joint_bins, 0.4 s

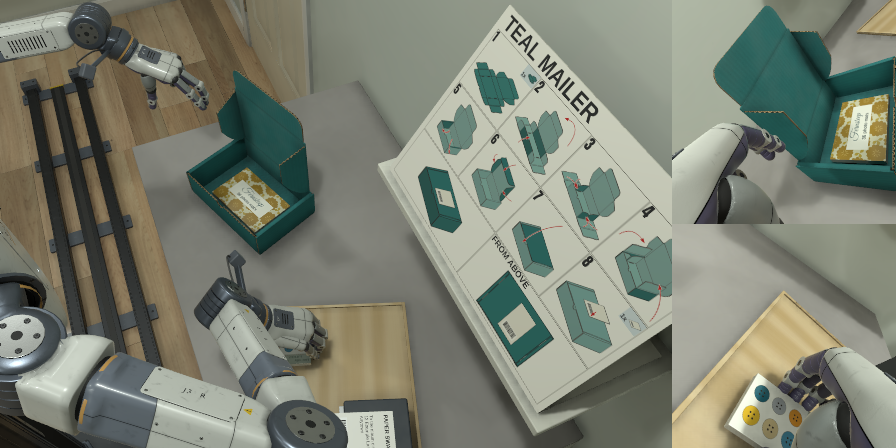R joints 74 60 -115 130 23 -86 123, 411 -277 35, 0 0 -100, 81 -59 0, 51, tips 17 14 124, 21 80 125, 4 80 125, -12 80 122, -27 84 110. L joints 43 65 -44 108 88 -52 -20, 538 249 178, 11 -14 -98, -64 75 -18, 96, tips 15 12 123, 23 -105 124, 6 -106 126, -10 -41 66, -21 -39 60. Torso joints 746. Base. Camera 170 -659 1096, 37 41 -83, 74 -67 0

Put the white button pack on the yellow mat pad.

152 118 138 142 155 116 110 95 128 128 128 128 128 128 128 128 128 128 128 128 128 128 128 128 127 128 127 128 128 127 255 128 128 128 128 128 128 128 128 128 128 128 128 128 128 128 128 128 128 128
